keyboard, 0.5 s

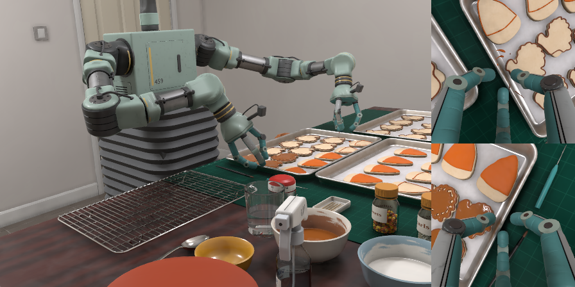R 101 353 1140, 54 84 -3, -65 39 -65, 26, tips 0 -21 146, 18 10 147, -18 10 146. L 429 352 1470, -10 88 -46, -64 -41 -65, 27, tips 0 21 147, 19 -11 147, -19 -11 147. Camera 397, -1 25 97, 100 6 0

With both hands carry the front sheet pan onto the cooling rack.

R> d2 f10 w2 L> a2 f10 s2 x1
